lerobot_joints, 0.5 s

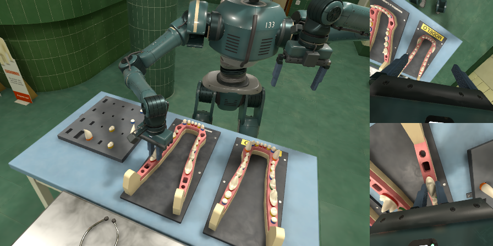R joints 54 46 -52 85 -115 98 56, 509 -306 45, 0 0 -100, -45 -90 0, 21. L joints 116 31 -90 98 -66 100 -110, 416 101 320, 0 0 -100, 0 100 0, 110. Torso joints 442. Base. Camera 1074 -199 677, -76 -2 -64, -8 99 6
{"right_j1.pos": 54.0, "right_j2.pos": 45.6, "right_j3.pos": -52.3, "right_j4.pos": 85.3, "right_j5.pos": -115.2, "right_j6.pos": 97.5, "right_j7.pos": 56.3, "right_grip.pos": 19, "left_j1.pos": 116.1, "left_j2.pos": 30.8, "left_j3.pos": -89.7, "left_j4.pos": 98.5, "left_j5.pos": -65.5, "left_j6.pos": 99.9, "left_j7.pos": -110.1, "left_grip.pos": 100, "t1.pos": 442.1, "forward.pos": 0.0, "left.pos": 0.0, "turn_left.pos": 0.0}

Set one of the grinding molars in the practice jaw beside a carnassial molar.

{"right_j1.pos": 54.1, "right_j2.pos": 45.7, "right_j3.pos": -52.2, "right_j4.pos": 85.7, "right_j5.pos": -115.1, "right_j6.pos": 97.7, "right_j7.pos": 56.5, "right_grip.pos": 33, "left_j1.pos": 116.2, "left_j2.pos": 30.7, "left_j3.pos": -89.7, "left_j4.pos": 98.4, "left_j5.pos": -65.5, "left_j6.pos": 99.9, "left_j7.pos": -110.1, "left_grip.pos": 100, "t1.pos": 442.0, "forward.pos": -0.1, "left.pos": 0.0, "turn_left.pos": 0.0}
